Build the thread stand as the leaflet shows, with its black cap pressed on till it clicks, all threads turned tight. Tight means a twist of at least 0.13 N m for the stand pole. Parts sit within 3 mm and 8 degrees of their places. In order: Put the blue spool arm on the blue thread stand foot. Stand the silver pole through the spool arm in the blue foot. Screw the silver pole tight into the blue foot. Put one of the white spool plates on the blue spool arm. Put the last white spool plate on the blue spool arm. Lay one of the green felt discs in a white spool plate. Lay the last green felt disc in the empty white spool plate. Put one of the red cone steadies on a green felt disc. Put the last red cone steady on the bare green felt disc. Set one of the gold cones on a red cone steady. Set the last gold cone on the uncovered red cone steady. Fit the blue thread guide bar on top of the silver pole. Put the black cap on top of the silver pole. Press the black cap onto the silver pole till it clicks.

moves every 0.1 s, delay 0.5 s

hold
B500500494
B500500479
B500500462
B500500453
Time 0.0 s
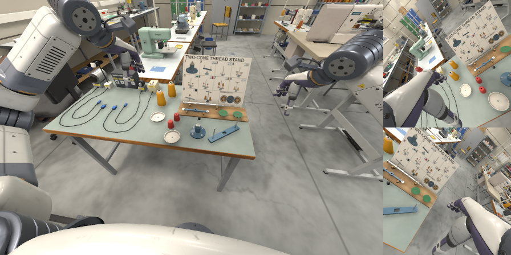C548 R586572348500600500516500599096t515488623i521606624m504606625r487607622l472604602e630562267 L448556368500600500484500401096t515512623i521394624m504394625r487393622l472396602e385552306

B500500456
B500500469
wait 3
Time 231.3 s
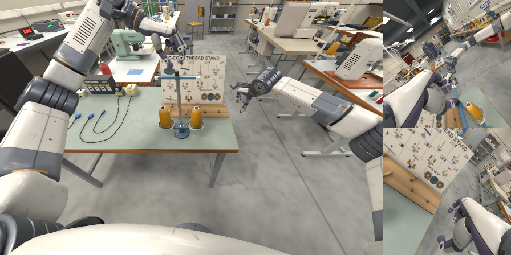C548 R563603381500600500502500600042t515508617i515586618m506544574r491541566l478539559e613559290 L487542368533594490406533501026t533464624i525419627m507426629r490461571l479462561e407550322

Lt500502502i497506507m499508507r501497497l500491493
Lt497514511i491538525m499547520r501526515l502505504
Lt487528514i491569527m500589501r503568511l508539512
Lt475539507i495578514m502589462r506590476l516571493
Lt467543495i499551501m502552453r506565450l516564467
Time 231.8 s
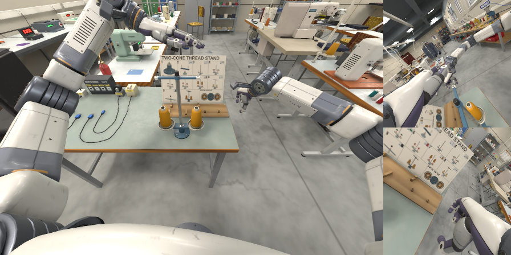C548 R563603381500600500501500600042t515508617i515586618m506544574r491541566l478539559e613559290 L487542368533594490406533501029t560398574i527359599m505351606r483361603l457384592e407550322

Lt477527492i501526496r503526457l505535460
Lt487515495i501510497l505508477
Lt496504498m501500494r500501493l503501493
L500501500t498502499i500502500r500500496l501500495
L500505500t498502499i500502500m500500497l501499496
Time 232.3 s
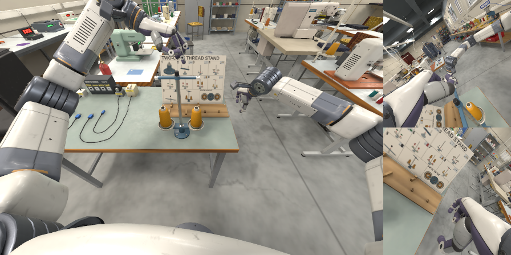C548 R563603381500600500501500600042t515508617i515586618m506544574r491541566l478539559e613559290 L487542368533594490406533501000t535439586i517442627m506455587r489456587l472454586e407550322

L500509500i499500500
L500510500
L500508500i500499500
hold
hold
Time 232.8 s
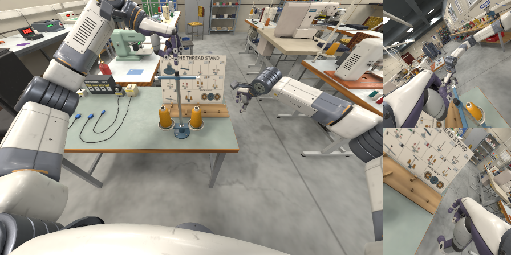C548 R563603381500600500501500600042t515508617i515586618m506544574r491541566l478539559e613559290 L487543368533594490406533501000t522455581i517452625m506456575r490460566l478462560e407550322

Li500501500
L500500500i500502499
Li500501500
L499502500i500499500
L499503501i500499500
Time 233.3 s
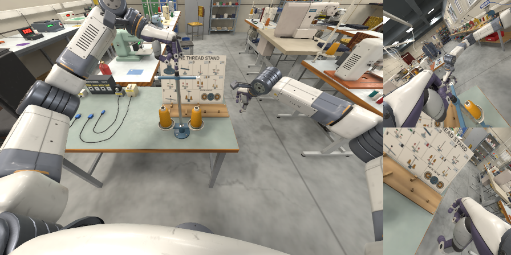C548 R563603381500600500501500600042t515508617i515586618m506544574r491541566l478539559e613559290 L487547367533594490406533501000t521455580i517452624m506456575r490460566l478461560e406552322

L499505501
L499505500
L500504500e497498499
hold
hold
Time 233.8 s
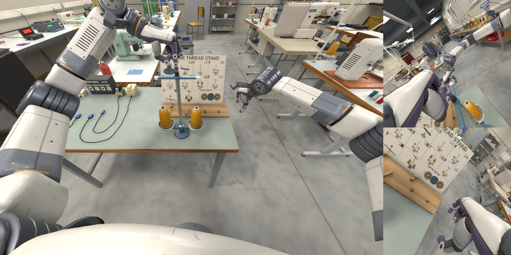C548 R563603381500600500501500600042t515508617i515586618m506544574r491541566l478539559e613559290 L487547368533594490406533501000t521456580i518454624m506456575r490460566l478461560e406553321

Li499498501
hold
L500506500i499497501
L500509501
L501511501
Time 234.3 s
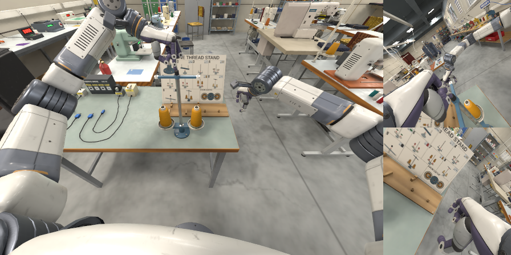C548 R563602381500600500501500600042t515508617i515586618m506544574r491541566l478539559e613558290 L487547368533594490406534501000t521456580i518454624m506456575r490460566l478461560e405551321

L501513501
hold
Li500499500
hold
hold
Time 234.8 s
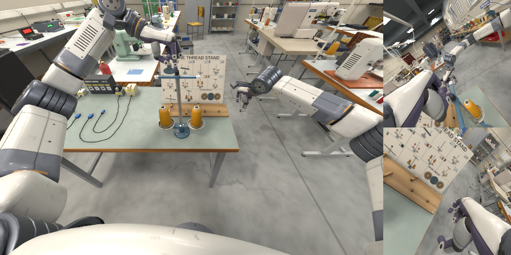C548 R563602381500600500501500600042t515508617i515586618m506544574r491541566l478539559e613558291 L486547368534594491406534501000t521456580i517452625m506456575r490460566l478461560e405552321

Li499497501
L501513501
L501514501
L502516501i500499500
L502518501
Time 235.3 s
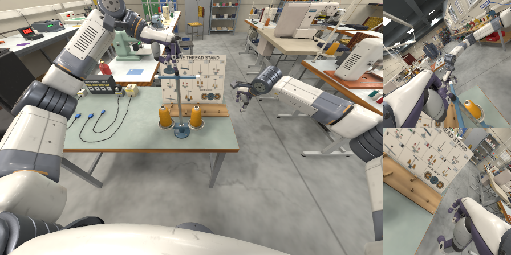C548 R563602381500600500501500600042t515508617i515586618m506544574r491541566l478539559e613558291 L486547368535593491406535501000t521456580i517453624m506456575r490460566l478461560e405552321

L502519501
Li500499500
hold
hold
L502520501
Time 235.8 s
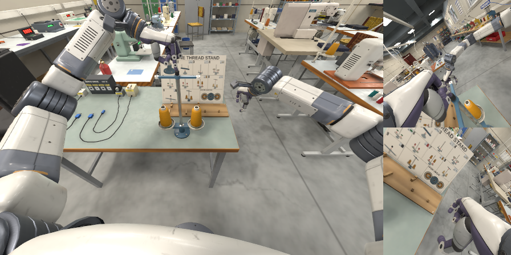C548 R563602381500600500501500600042t515508617i515586618m506544574r491541566l478539559e613558291 L486548368535593491406535501000t521456580i517452625m506456575r490460566l478461560e404553321

L502521501
hold
L502522502i500498500
Li500498500
hold
Li500497500
hold
L502521501i499496501
L502516501
L502511501i499496501
L503507501
L503503501i499495501
L502502501
Li499493502
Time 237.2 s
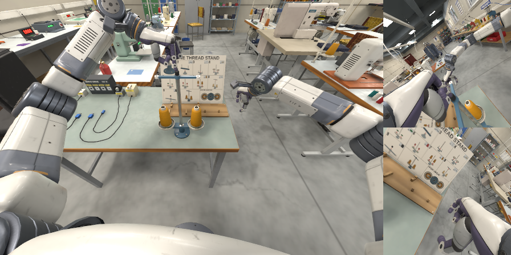C548 R563602381500600500501500600042t515508617i515586618m506544574r491541566l478539559e613558291 L486548368536593492407536501000t521456580i517451625m506456575r490460566l478461560e404553321

Li499492502
Li499493501
hold
Li499494501
L501501500i499494501
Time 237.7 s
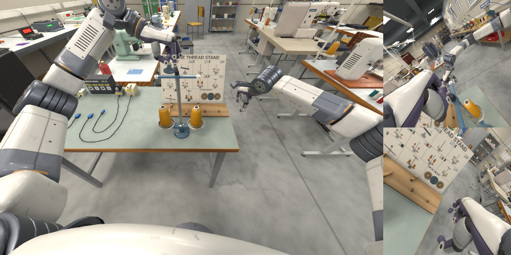C548 R563602381500600500501500600042t515508617i515586618m506544574r491541566l478539559e613558290 L486547368533594490406534501000t521456580i517452625m506456575r490460566l478461560e405552321

L501497500
L501492500500500501500
L502490499502500506500i500497500
L503491498503499512500i500501500
L503492498504499515500i500502499
L503492498504499516500
L503492498505499516500i500501500
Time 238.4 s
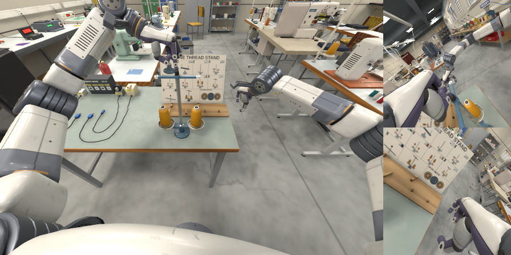C548 R563602381500600500501500600042t515508617i515586618m506544574r491541566l478539559e613558290 L487546368533594490406533501000t521456580i517449625m506456575r490460566l478461560e406551321

L504493498504500514500i500502500
L502496498503500509500i500502500
L501499499i500501500
Li500499500
hold
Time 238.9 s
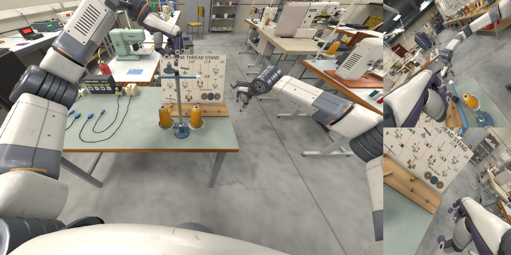C548 R563602381500600500502500600042t515508617i515586618m506544574r491541566l478539559e613558290 L487542367511599497401511501000t521456580i517452624m506456575r490460566l478461560e412540323

hold
hold
Li500498501
L501501500
Le498497499
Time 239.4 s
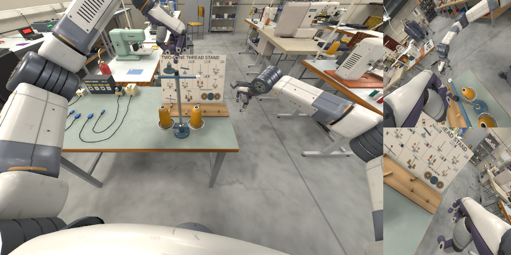C548 R563602381500600500501500600042t515508617i515586618m506544574r491541566l478539559e613558290 L487541367500600500400500501000t521456580i518454624m506456575r490460566l478461560e414537324

hold
hold
hold
Lt500500502i499497501
Lt499502517i499483504m500499511
Lt497519538i501462504m499488533
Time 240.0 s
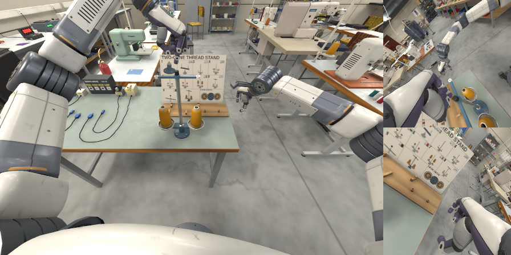C548 R563602381500600500501500600042t515508617i515586618m506544574r491541566l478539559e613558290 L488541367500600500400500501000t521456580i518452625m506456575r490460566l478461560e414537324

Lt495542540i502453500m499459547l501500500
Lt496552523i505461495m501445535
Lt498536505i506478495m502453515
Lt499519498m501474502
hold
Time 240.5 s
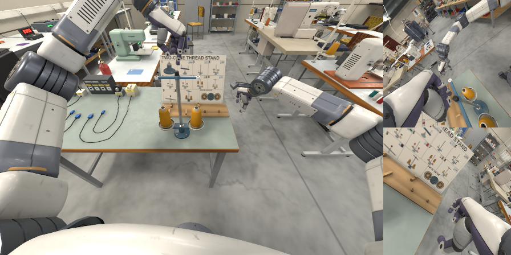C548 R563603381500600500502500600042t515508617i515586618m506544574r491541566l478539559e613558290 L488541367500600500400500501000t520459600i517433629m505455590r490460566l478461560e414537324

hold
hold
Lt500489502i500509500m500511500
Lt500483502
Lt500485501i500509500m500511500
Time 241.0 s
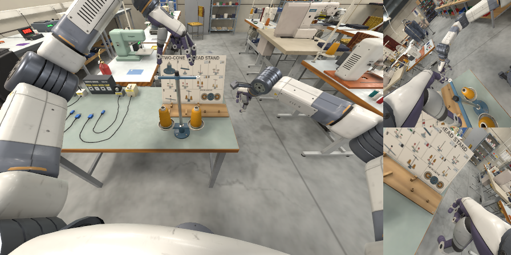C548 R563603381500600500501500600042t515508617i515586618m506544574r491541566l478539559e613558290 L488541367500600500400500501096t515512623i523399626m506395626r490460566l478461560e414537324

Lt500490500i501508499m500511500
Lt500491499i500509499m500511499
Lt500489500i500510500m500512500
Lt500489500i500512500m500512500
Lt500490500i500512500m500512500
Lt500491500i500512500m500512500
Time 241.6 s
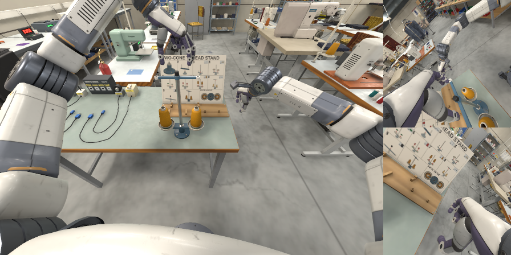C548 R563603381500600500501500600042t515508617i515586618m506544574r491541566l478539559e613558290 L488541367500600500400500501073t515496625i523409626m506407626r490460566l478461560e414537324

Lt500490500i500510500m500511500
Lt500491500i500506500m500505500
Lt500496500i500504500m500504500
Lt500498499i500503499m500502499
Lt501490497i499506498m500507498r500500498l501500498
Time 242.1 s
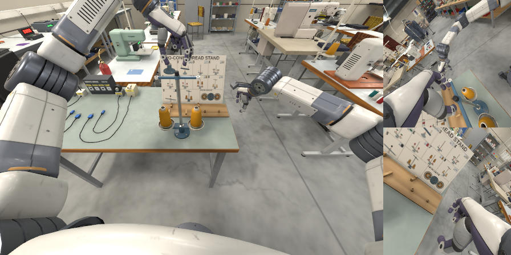C548 R563603381500600500501500600042t515508617i515586618m506544574r491541566l478539559e613558290 L488541367500600500400500501039t515481625i524427625m506426625r490460566l478461560e414537324

L500502500t500499500i500499500m501500500r501500500l501500500
L499506500i500498501m500499501r500500501
L499510500r500500501l500500501
L499510500
L499507500
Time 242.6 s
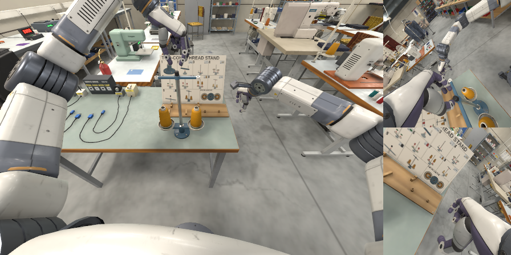C548 R563603381500600500501500600042t515508617i515586618m506544574r491541566l478539559e613558290 L488541367500600500400500501020t515471624i524437625m506436625r490460566l478461560e414537324

L500504500
L500502500
L500501500
hold
hold
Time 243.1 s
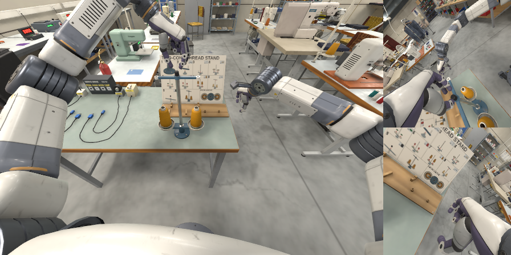C548 R563603381500600500501500600042t515508617i515586618m506544574r491541566l478539559e613558290 L487545367500600500400500501019t515470624i523436626m506436625r490460566l479461560e412539323

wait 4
L499506500
L500511500
L500512501
L500508500
L500504500
hold
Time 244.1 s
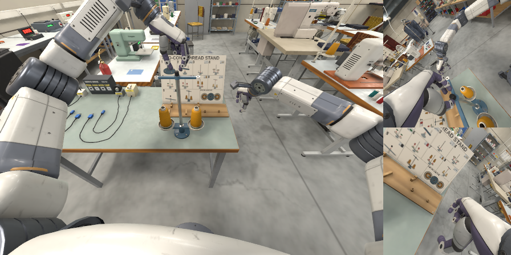C548 R563603381500600500501500600042t515508617i515586618m506544574r491541566l478539559e613558290 L487546367500600500400500501020t515471624i523436626m506436625r490460566l479461560e412540323

hold
Lt500494500i500505500m500505500
hold
Lt500494500i500506500m500505500
Lt500495500i500506500m500505500
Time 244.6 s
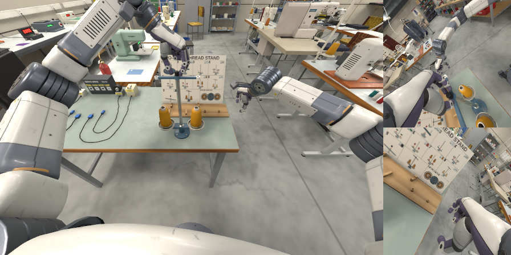C548 R563603381500600500501500600042t515508617i515586618m506544574r491541566l478539559e613558290 L487550367500600500400500501020t515471624i523436626m506436625r490460566l479461560e411542323

Lt500498499i500502499m500501499r500500499
Lr500500498l500499499
Ll500499498
L499498500
L500495500
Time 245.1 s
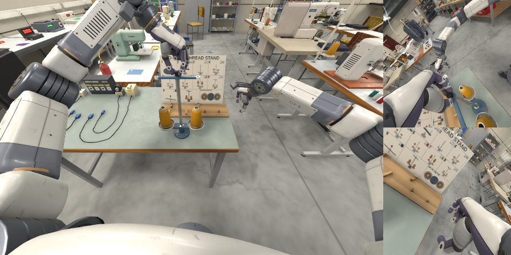C548 R563603381500600500501500600042t515508617i515586618m506544574r491541566l478539559e613558290 L487550367500600500400500501010t515466625i524441626m506441626r490460566l479461560e411542323

L500495500r500499499
hold
L500499500
hold
hold
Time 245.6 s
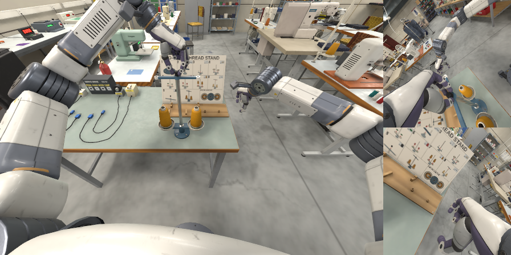C548 R563603381500600500501500600042t515508617i515586618m506544574r491541566l478539559e613558290 L487550367500600500400500501010t515466624i524440625m506440625r490460564l478460558e411542323

hold
Lt500499500i500501500
Lt500501500i500499500
Lt500502500i500498500m500498500
Lt500505500i500495500m500495500
Lt500506500i500494500m500494500r500500501
Lm500495500l500500501
Lr500500502
hold
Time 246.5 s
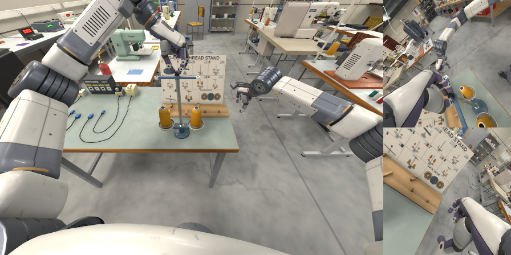C548 R563603381500600500501500600042t515508617i515586618m506544574r491541566l478539559e613558290 L487549367500600500400500501011t515466624i524440625m506441625r490459564l478460558e411542323

L500496500r500501501l501501501
L500490500
L500484493
L500480482500501500500
L500475471
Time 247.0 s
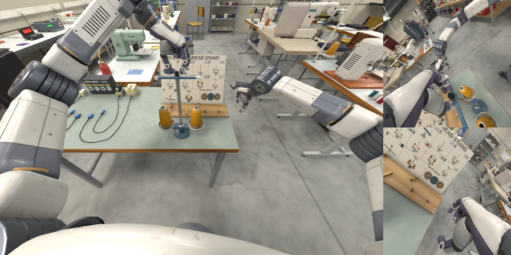C548 R563603381500600500501500600042t515508617i515586618m506544574r491541566l478539559e613558290 L487549367500600500400500501023t515472624i524434625m506434625r490459565l478460559e411542323

L500472462e490486493
L500473462e491485493
L500477467e493488494
L500483476e496491496
L500489485
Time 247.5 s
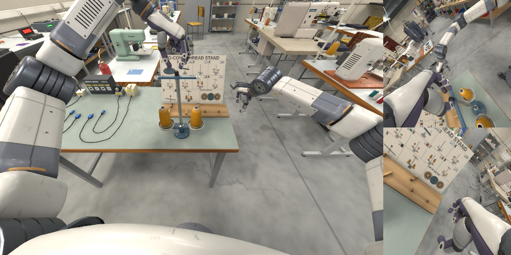C548 R563603381500600500501500600042t515508617i515586618m506544574r491541566l478539559e613558290 L487540360500600500400500502023t515472624i524434625m506434625r490460566l479461559e411538322

L500495493499499500500
L500498497
L500499499
hold
hold
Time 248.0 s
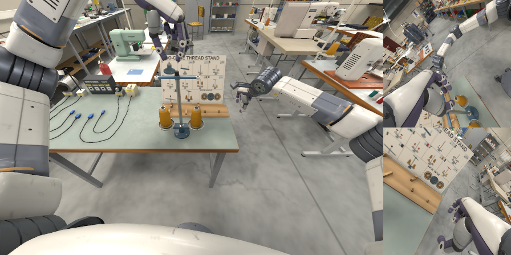C548 R563603381500600500501500600042t515508617i515586618m506544574r491541566l478539559e613558290 L487529345500600501400500502023t515472624i524434625m506434625r490460566l479461559e407532320

hold
hold
hold
hold
hold
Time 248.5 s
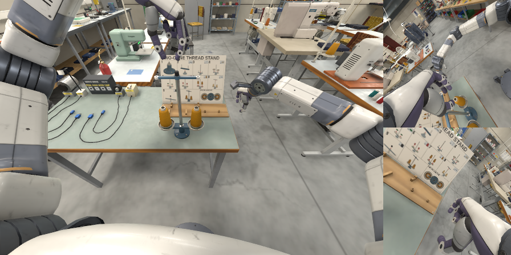C548 R563603381500600500501500600042t515508617i515586618m506544574r491541566l478539559e613558290 L487529344500600500400500501023t515472624i524434625m506434625r490460566l479461559e407532319

hold
hold
hold
hold
hold
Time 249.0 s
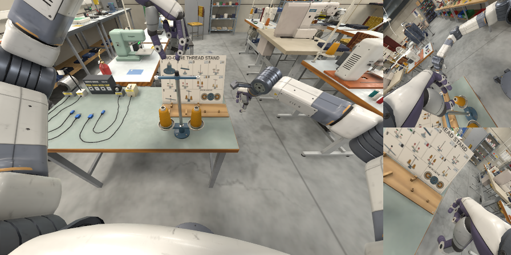C548 R563603381500600500501500600042t515508617i515586618m506544574r491541566l478539559e613558290 L487529344500600500400500501023t515472624i524434625m506434625r490460566l479461559e407532319

done
